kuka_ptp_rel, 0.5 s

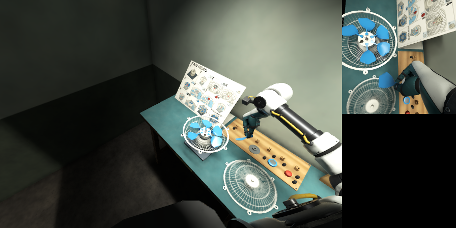R joints 2 66 105 68 -93 26, 347 -473 169, -53 16 -84, 82 -15 -55, 0, tips 15 40 124, 16 54 126, 7 44 65, -9 41 59, -20 38 54. Torso joints 430. Base. Head -15 46. Camera 70 -27 708, 67 -18 -72, -26 -97 0

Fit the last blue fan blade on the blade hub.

PTP_REL {A1 8.37, A2 -12.54, A3 2.33, A4 10.75, A5 -0.88, A6 -29.02}
